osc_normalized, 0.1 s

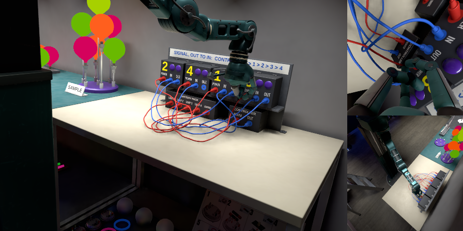R 646 -191 129, 55 -1 -83, 83 -3 55, 15, tips 0 30 107, 8 4 148, -8 5 148. Base. Camera -372 -567 367, 80 52 -29, 56 -82 8

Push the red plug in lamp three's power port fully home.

[-0.021, 0.001, -0.003, 0.000, 0.000, 0.000, 0.67, 0.000, 0.000, 0.000, 0.000, 0.000, 0.000, 0.000, 0.000, 0.000, 0.002, 0.000, 0.001]
